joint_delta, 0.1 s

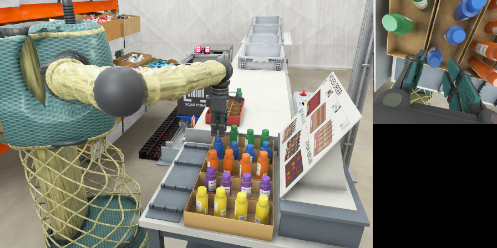R joints 105 57 73 119 -85 -83 76, 641 -245 145, 0 1 -100, -27 -96 -1, 42. Torso joints 570. Base. Camera 522 -1269 631, -1 91 -41, 100 0 -2

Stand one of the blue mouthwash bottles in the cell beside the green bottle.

R495499493501492509502500 B500500500
